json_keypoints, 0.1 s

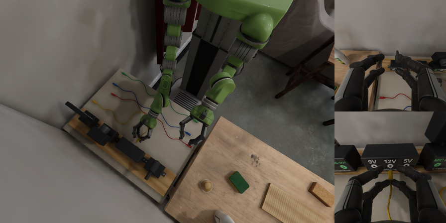R 682 -27 63, 86 -1 -50, -1 -100 0, 27, tips 18 -21 147, 18 21 147, -18 9 145, -18 -8 144. L 604 199 348, 87 0 -50, 0 -100 0, 26, tips 18 21 146, 18 -21 147, -18 -21 147, -18 21 147. Base. Camera 774 184 1007, -31 -17 -93, -56 83 4
{"right": {"points": [578.6, -25.4, 123.2, 682.5, -3.1, 62.7, 682.0, -49.9, 62.9], "thumb": [18.4, -21.4, 146.8], "index": [18.4, 21.4, 146.5], "middle": [-18.4, 9.1, 145.0], "ring": [-18.4, -7.9, 144.3]}, "left": {"points": [500.0, 199.3, 407.8, 603.8, 176.3, 347.7, 603.8, 221.8, 347.6], "thumb": [18.4, 20.8, 146.4], "index": [18.4, -20.8, 146.7], "middle": [-18.4, -20.8, 146.7], "ring": [-18.4, 20.9, 146.7]}, "base": [0.0, 0.0, 0.000]}

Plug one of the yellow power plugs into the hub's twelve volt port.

{"right": {"points": [581.6, -26.2, 124.6, 684.5, -3.2, 62.9, 684.5, -49.5, 62.9], "middle": [-18.4, -7.9, 137.0], "ring": [-18.4, 10.1, 134.3]}, "left": {"points": [499.9, 199.3, 407.8, 603.8, 176.2, 347.7, 603.8, 222.1, 347.6], "thumb": [18.4, 20.9, 146.5], "index": [18.4, -21.1, 146.8], "middle": [-18.4, -21.1, 146.8], "ring": [-18.4, 21.1, 146.8]}, "base": [0.1, -0.1, 0.000]}
